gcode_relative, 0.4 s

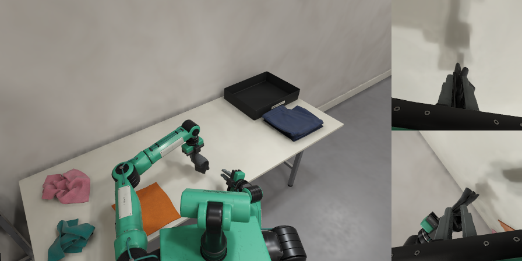R 553 -150 977, 88 41 -26, -39 29 -87, 15. L 671 -16 980, -3 -5 -100, 52 -85 3, 13. Base. Camera -327 81 2039, 75 -8 -65, -14 -99 -3

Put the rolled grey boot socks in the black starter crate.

T1 G91 G1 X-0.1 Y-4.4 Z7.1 A-4.4 B9.2 C-0.3 S17.3
T2 G91 G1 X20.9 Y17.7 Z16.3 A-1.8 B-5.4 C11.8 S10.1
